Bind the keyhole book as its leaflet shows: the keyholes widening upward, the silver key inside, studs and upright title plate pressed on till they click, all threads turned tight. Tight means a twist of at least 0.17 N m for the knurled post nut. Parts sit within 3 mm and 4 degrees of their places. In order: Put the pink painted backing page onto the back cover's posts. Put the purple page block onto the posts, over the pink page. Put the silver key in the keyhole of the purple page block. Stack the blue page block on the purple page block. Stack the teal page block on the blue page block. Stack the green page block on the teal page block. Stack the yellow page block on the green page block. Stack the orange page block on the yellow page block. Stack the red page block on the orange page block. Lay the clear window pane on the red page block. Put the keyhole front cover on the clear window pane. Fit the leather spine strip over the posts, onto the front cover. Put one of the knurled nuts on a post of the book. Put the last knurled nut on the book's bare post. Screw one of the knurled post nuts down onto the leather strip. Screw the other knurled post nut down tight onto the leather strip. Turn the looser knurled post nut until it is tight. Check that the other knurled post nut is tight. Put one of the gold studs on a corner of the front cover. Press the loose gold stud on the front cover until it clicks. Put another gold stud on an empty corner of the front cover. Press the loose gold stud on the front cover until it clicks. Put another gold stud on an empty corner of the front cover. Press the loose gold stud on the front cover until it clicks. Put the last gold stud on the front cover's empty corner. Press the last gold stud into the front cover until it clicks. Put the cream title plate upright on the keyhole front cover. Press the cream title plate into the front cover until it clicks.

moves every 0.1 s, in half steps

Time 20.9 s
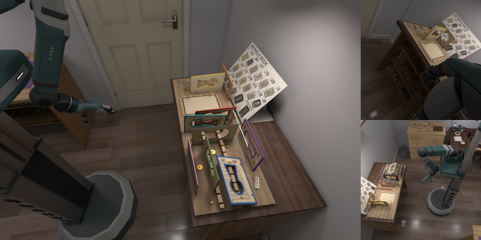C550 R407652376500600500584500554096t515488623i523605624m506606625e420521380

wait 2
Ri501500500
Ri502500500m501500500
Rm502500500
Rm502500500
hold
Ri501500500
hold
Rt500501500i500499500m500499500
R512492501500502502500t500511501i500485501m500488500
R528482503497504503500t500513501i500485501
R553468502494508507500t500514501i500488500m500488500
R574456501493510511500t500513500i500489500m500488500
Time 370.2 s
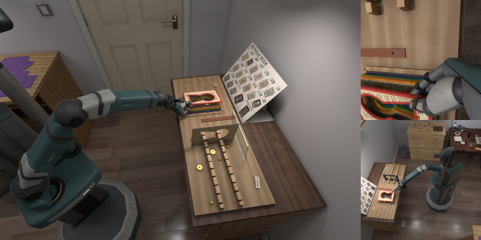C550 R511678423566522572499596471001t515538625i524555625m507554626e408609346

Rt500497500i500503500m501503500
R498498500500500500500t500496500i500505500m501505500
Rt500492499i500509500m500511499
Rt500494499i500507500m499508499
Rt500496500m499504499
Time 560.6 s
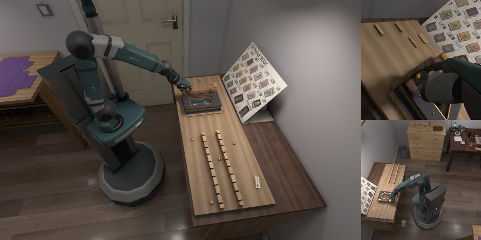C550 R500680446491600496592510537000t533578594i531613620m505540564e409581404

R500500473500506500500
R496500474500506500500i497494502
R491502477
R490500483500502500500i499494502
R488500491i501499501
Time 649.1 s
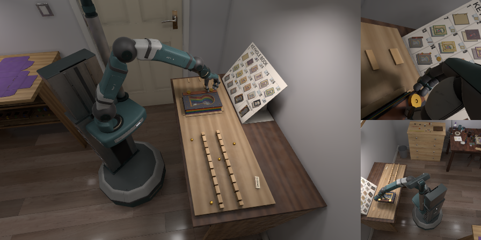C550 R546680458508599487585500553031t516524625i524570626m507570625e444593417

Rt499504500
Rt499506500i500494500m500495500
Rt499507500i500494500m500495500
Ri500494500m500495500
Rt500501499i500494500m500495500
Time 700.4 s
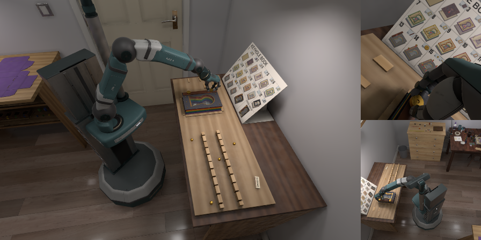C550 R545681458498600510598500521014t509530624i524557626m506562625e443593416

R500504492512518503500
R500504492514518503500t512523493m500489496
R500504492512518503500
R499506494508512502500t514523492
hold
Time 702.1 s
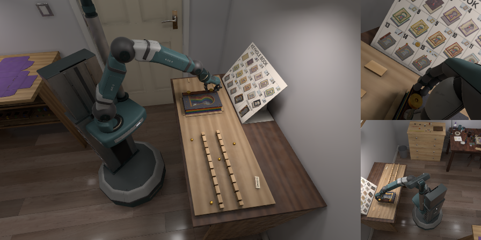C550 R545680457499598520600500507036t515520624i524571626m506572624e442592415

Rt501513498i500496499m500497500
Rt501519496i499493498m500493499
Rt501519495i499491498m500491498
R500500502t499494501i500503501m500501502
R502482500t498491502
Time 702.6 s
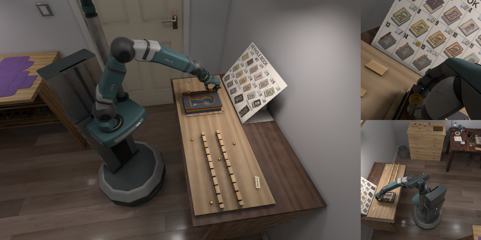C550 R545680457499598520600500507024t516528624i523567625m506567624e442592415

R500464500500498500500t499490502i501506501m500506503
R482456498496494499500t500496500i500502500m500502500
R464458496490486498500t500500499
R447468491484478496500
R435478489482474496500t500501500
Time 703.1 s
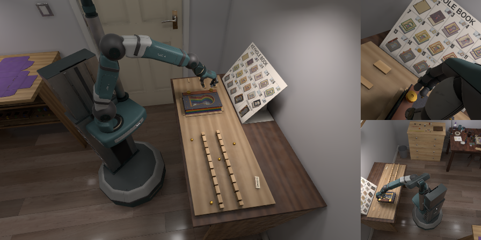C550 R537671455499599512598498519033t515523624i523570625m506570625e434588413

R429484487481472495500
R427488487481470495500
R429492489481470495500t500501500
R432500494481470495500
R438518502482470496500
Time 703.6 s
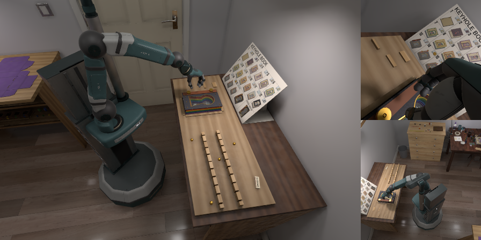C550 R518669451504600494589499546032t515524624i523570625m506570625e418582408

R446532510485472494500
R458534511488478497500
R471526508492486498500
R484512506496492499500
hold
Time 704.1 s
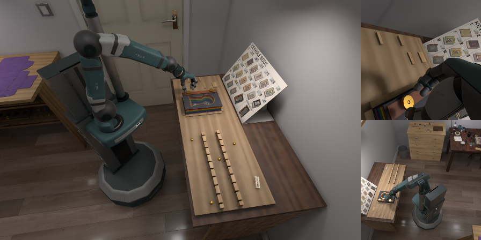C550 R510675453508599488581500559032t515524624i523570625m506570625e414581407

R500500502
hold
hold
hold
R500510500
R500520500502502500500
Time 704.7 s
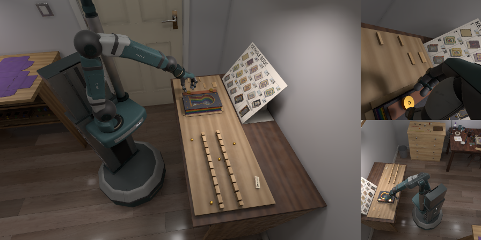C550 R511676453508599488581501558032t515524624i523570625m506570625e415582407

R500522500
R500516500
R500514500
R500512500
R500508500
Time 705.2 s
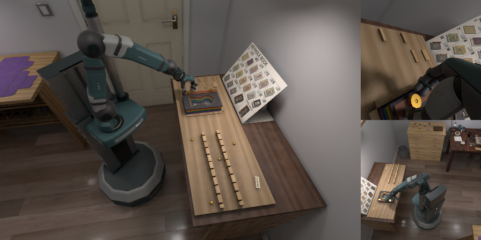C550 R511681453508599488582500558032t515524624i523570625m506570625e417582408

hold
Rt500504500i500496500m500495500
hold
Ri500496500m500495500
Rt500505500i500495500m500495500
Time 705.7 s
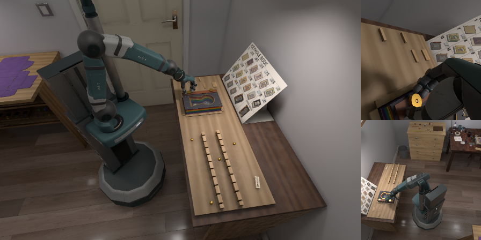C550 R511681453508599488582500558026t515525624i523567625m506566625e417582408

Rm500495500
Rt500505500i500495500m500495500
Rt501506500i500495500m500500499
Rt501501500i500495500m500501500
Rt501503499i500500499m500498499
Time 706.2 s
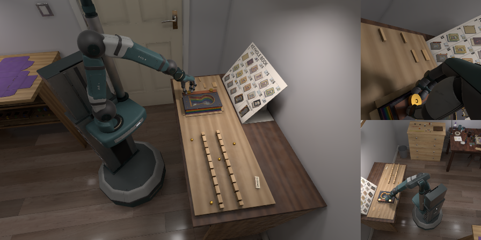C550 R511681453508599488582500558019t515527625i524560626m506563625e417582408

Rt501511497i499496498m500493498
Rt502520494i499493497m500490496
Rt503525492i498490497m499489496
hold
R500502498504506501500m499489495
R502502499507514504500t503523492
R502502499511516505500
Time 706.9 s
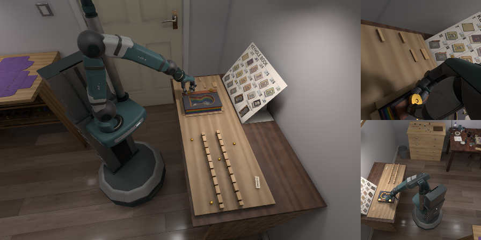C550 R511681453506599491584500554016t514530624i523559625m506561625e417582408

R503502497511518507500
R503502497515524508500
R503502495519528509500
R501502494517526506500
R503502497513520505500
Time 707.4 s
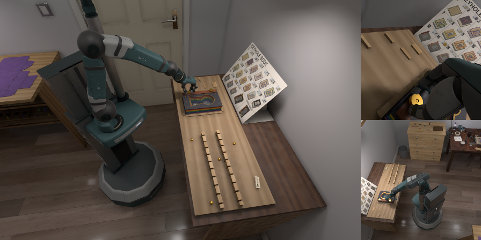C550 R511681453499600503594500535015t511530624i523559625m506562625e417582408

R503502497511518505500
R501502494512518503500t508522493
R501502494512518503500
R501502494512518503500
R501504494512518503500
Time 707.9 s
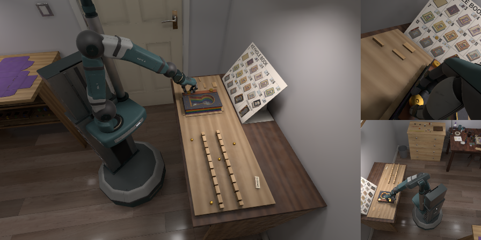C550 R511681453498599514598499521015t510530624i524559625m506562625e416582407

R501504494512516503500t511522493i498491497
R501504496507512504500
R501504496
hold
Rt513523493i498490496
Rt510517495i498492497m500492497
Rt503506499i499497499m500497499
Rt500499500i500501500m500501500
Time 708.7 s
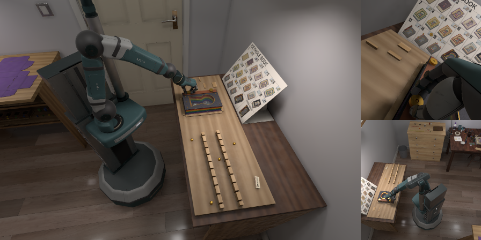C550 R511681453497598519599500513016t510530624i524560625m507562624e416582407

Rt500497500i500503500m500503500
Rt500495500i500505500m500505501
R500504498500500500500t503493500i500510500m500509501
Rt505493501i500508500m500511502
Rt506494501i500504500m500511502
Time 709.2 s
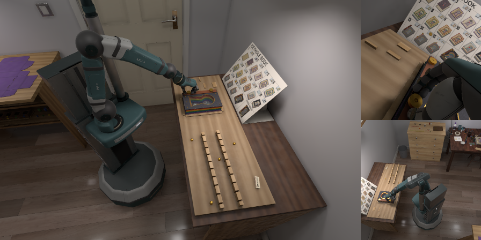C550 R511681452497598520599500513030t512523624i524569626m506568624e416582407

Rt505497500m500509502
R500504502t502500500m500508502
Rt499503500
Rm500507502
hold
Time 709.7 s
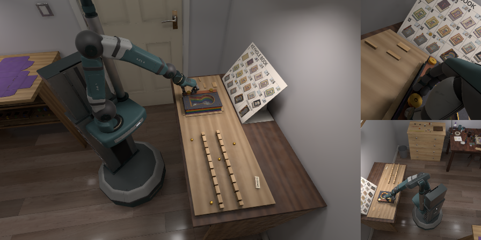C550 R511681452498598520599500513033t515523625i524570626m506572624e416582407

R500500502m500506503
R500486502
R500470502
R500460502m500497500
R500462502m500493499
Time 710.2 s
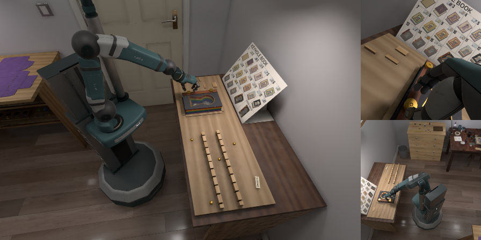C550 R511674452497598520599500513034t515524625i524570626m506575627e413581406

R501476502m500493498
hold
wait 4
Rt500496501i499505501m500496498
Rt500486502i497517502m499483487
Rt500474500i495527500m499474468
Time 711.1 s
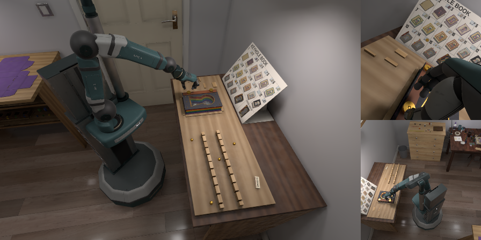C550 R511672453497598520599500513037t515518626i523577627m506563621e412581406

Rt500471497i493527497m500481462
Rt500478496i494518496m501493470
Rt500488498m501499481
hold
hold
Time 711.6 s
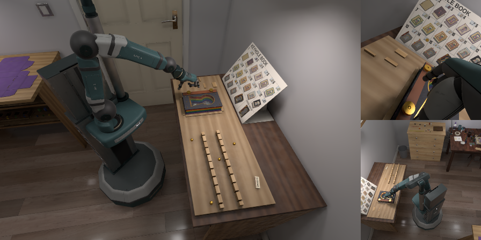C550 R511672453497598520599500513072t515488623i515605624m506544576e412581406

hold
hold
R505504479498504500500t500515502i500484501
R513508454496508499500t500516500i500482497
R521514427494510499500t500514498i500485494
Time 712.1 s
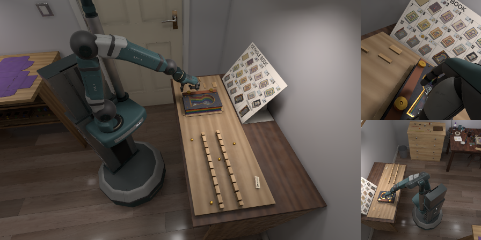C550 R513674446498598518600500510049t515502624i515588623m506543575e412581405

R526518409492514498500t500509492i501487483
R523518396492516498500t501511485i501489486
R518520389492516498500t501510485i501490491
R513520386492516500500t501511490i501491498
R509520385492516500500t501511496i501495500
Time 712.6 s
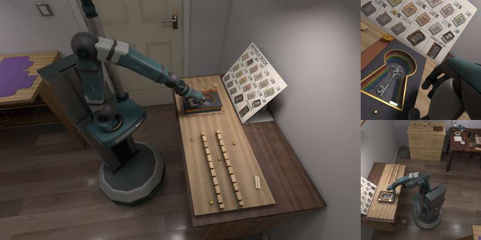C550 R518679420501599512600500495023t516519607i517571607m506543575e414581403

R503520382490516500500t500506499i500495500
R497520382489516502500i500497500
R493520383491516502500
R486522386491516502500t500502500
R480522386491516502500t501503500
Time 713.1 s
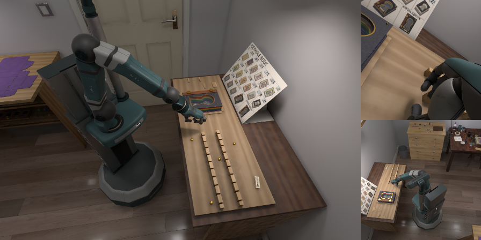C550 R516684391501600505598500481016t516524607i517567608m506543575e415581400

R478520394491514502500t500500499i500499500
R479514415493510503500t501504498i501494498m500500498
R482510438494508501500t500501499i500498499m500500499
R490504465t501505499i501496498m500500498
R495502485t500500501i499503501m500500501
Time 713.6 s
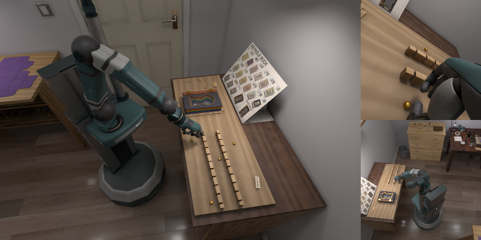C550 R513687376500600500596500474010t517529605i518563606m506543573e416582397

hold
hold
hold
hold
R500518500
R502534500
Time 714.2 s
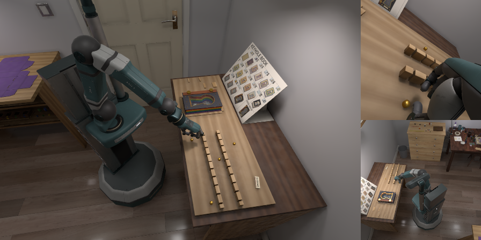C550 R512689375500600500596500474013t517527606i517567607m506543574e417582397

R502540500
R500536500
R500530500
R500524500
R500514500
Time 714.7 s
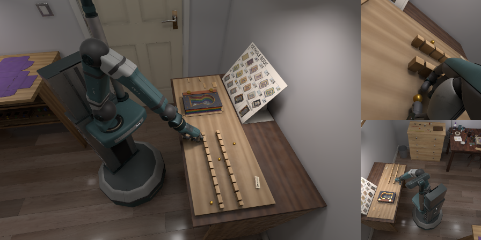C550 R513698375500600500597500474013t517527606i517567607m506543574e424583395

hold
hold
Rt501505500i501495500
hold
Rt500504500i500495500
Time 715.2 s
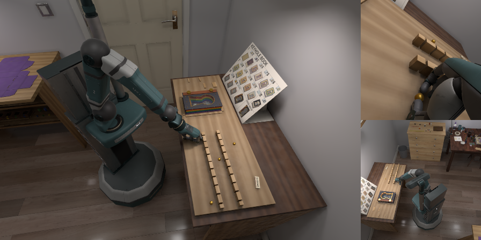C550 R513698375500600500597500474007t518531606i518562608m506543574e424584395

Ri500495500
Rt500501500i501495500
Rt500502500i501495500
Rt500499500i500499500
Rt500501499i500499499m500500499
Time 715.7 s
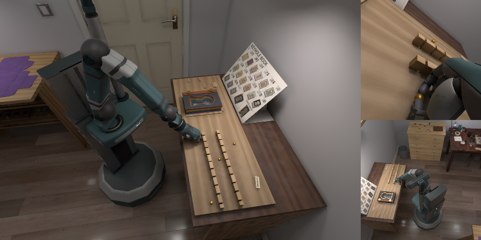C550 R513698375500600500597500474004t517532607i518558608m506543574e424583395

Rt500502498i500498498m500500497
Rt501504498i501496498
Rm500500497
Rm500500497
Rm500500497
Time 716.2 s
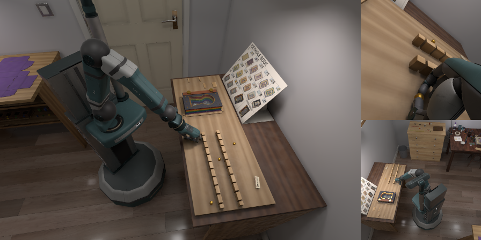C550 R513698375500600500597500474002t518534606i519558608m506543569e424583395

R500498500m500500497
R500492500
R500482500t499502499m500500497
R500472500
R503464503
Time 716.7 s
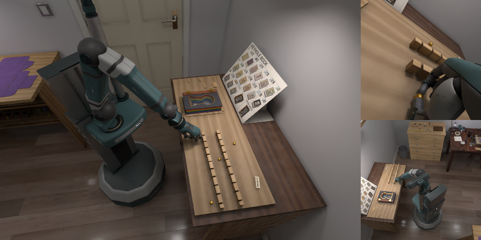C550 R513694375500600500597500474002t518534606i519558608m506544565e421583396

R514458518500494502500
R530454538500488502500
R541456561500484500500
R549458578500480500500
R551458586500478500500
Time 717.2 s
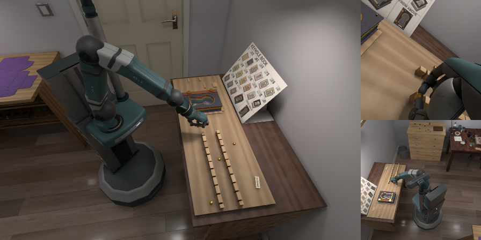C550 R522682389500600499599500487002t518534606i519558608m506543565e419582398

R548460592502480500500
R543460595502480500500
R539460596500480500500
R533462594500480498500
R528466591500482498500
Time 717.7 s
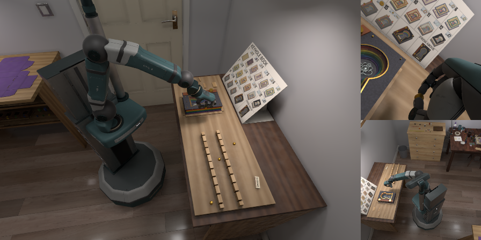C550 R533672412500600500600500506002t518534606i519558608m506543565e423583402

R519474574502486500500
R512482552502490500500
R507490530
hold
hold
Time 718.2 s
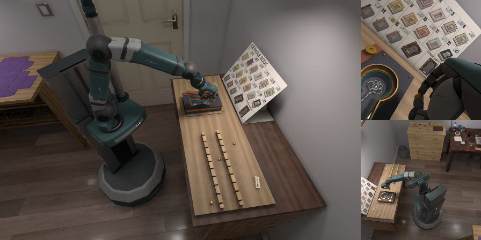C550 R535668421499600500599501512002t518534606i519558608m506543565e426584404

hold
hold
B491500500
B477500500
Rt500501500m500501499 B462500501
B451500501
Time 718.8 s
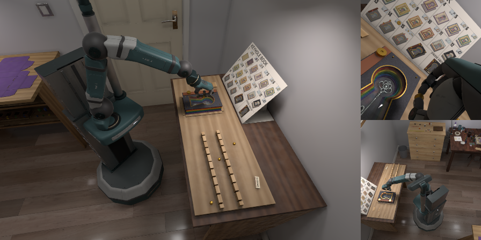C550 R528668427499600500599501512002t518534606i519558608m506544565e419584410

B444500501
B444500501
B448500501
B459500501
B473500500
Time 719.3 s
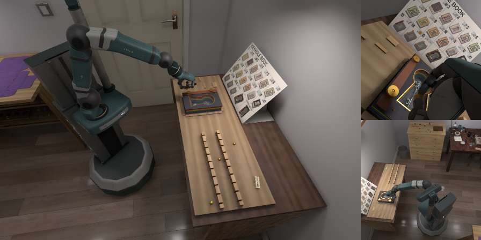C550 R507668445500600500599500512003t518533607i519558608m506544564e398584427

hold
hold
hold
hold
R498502500
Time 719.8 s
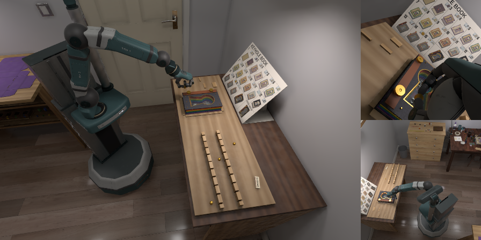C550 R505668446500600500599500512003t518533607i519558608m506544564e396584429

R501520496
R503540497
R503548497
R503542497500500498500
R500526498
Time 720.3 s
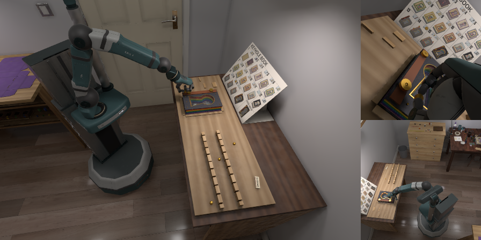C550 R506677445500600500599500512003t518533607i519558608m506544564e399585429

hold
R500500500500500500500
hold
R500502498
R500514498
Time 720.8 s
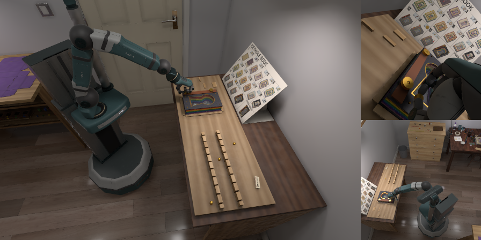C550 R506679445500600500599500512003t518533607i519558608m506544564e400585429

R503528497
R502528499
R502522499t501502499
R500516500
R500512500
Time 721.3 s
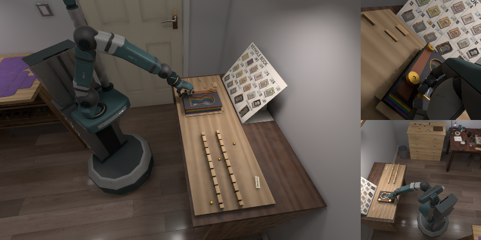C550 R506685445500600500599500512003t518534606i519558608m506544564e403586429

R498508500
hold
hold
hold
R500488500
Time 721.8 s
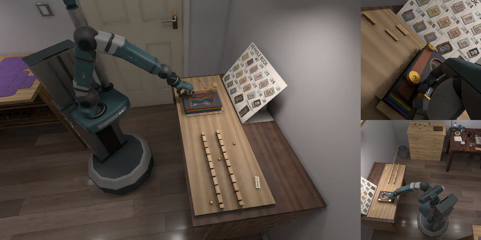C550 R506685445500600500599500512003t519534606i519558607m506544564e403587429

R500472500
R500466500500500500500
R499472498
R500484498
R500494500
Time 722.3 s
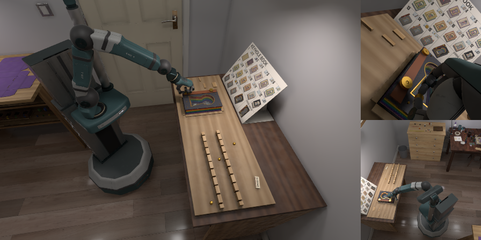C550 R506679445500600500599500512003t519533606i519558608m506544564e400585429

hold
hold
R500514500
R500528502
R500530502
R500522500
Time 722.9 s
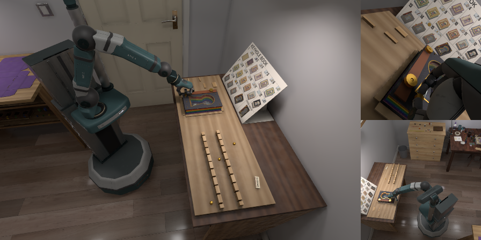C550 R506683445500600500599500512003t519533606i519558608m506544564e402586429

R498516500
R498512500
R498508500
hold
hold
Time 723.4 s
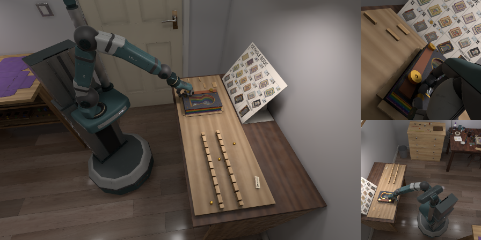C550 R506686445500600500599500512003t519533606i519558608m506544564e404587429

hold
hold
Rt500501500i500499500
Rt500499500i500501500
Rt500496501i500503500
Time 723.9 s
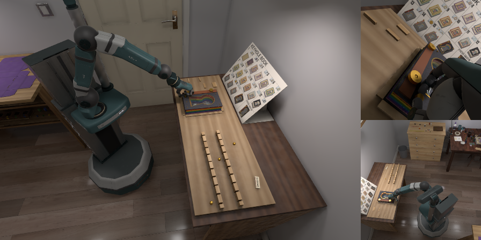C550 R506686445500600500599500512004t519533607i519558608m506544564e404587429

Rt500494501i500505500
Rt499494500i499507500m500499504
Rt499498499m500499507
Rt499501499m500499507
R500498500m500500505
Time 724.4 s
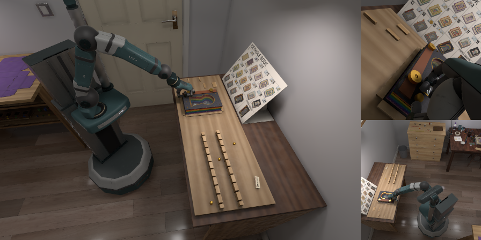C550 R506686445500600500599500512012t518527606i518566608m506543571e404587429

R500488500m500500503
R500478500
R500474500m500500501
R500478500
R500486500
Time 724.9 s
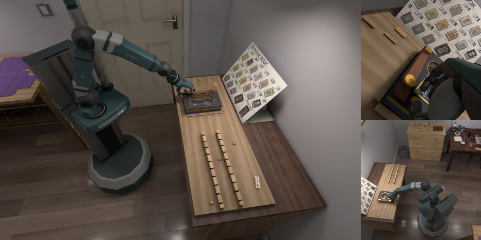C550 R506681445500600500599500512011t518528606i518566608m506543574e401586429

hold
hold
hold
Rt500505500i500495500
hold
Ri500495500
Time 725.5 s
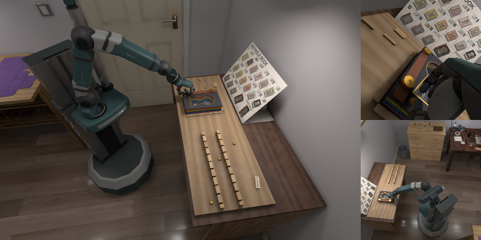C550 R506680445500600500599500512005t518532606i518562608m506543574e401586429

Ri501495500
Rt500501500i501495500
Rt500502500i501495500
Rt500503500i500495500
Rt500503500i500495500
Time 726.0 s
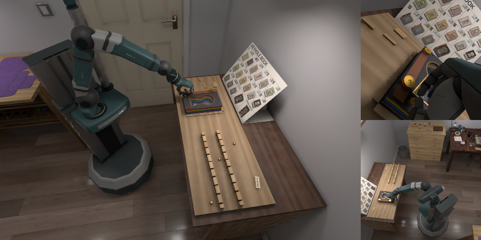C550 R506680445500600500599500512000t518536606i519554608m506543574e401586429

Rt500503500i500496500
Rt500503500
R500504500t500503500
R499512498t500504500
R499516498t500505500
